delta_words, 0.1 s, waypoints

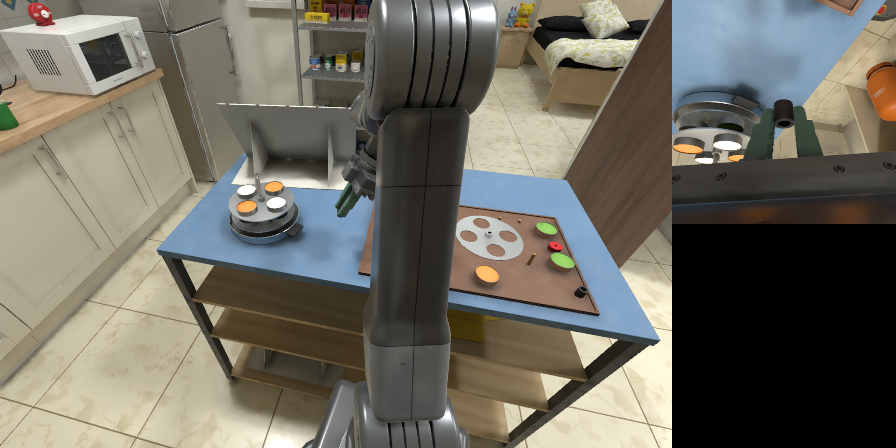R 15 473 597, -49 87 -11, 22 -1 -98, 19. Base. Camera 616, 0 66 75, 100 0 0

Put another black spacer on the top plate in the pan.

R left 88 up 31 away 45 tipaway 1 close 18 B500499500
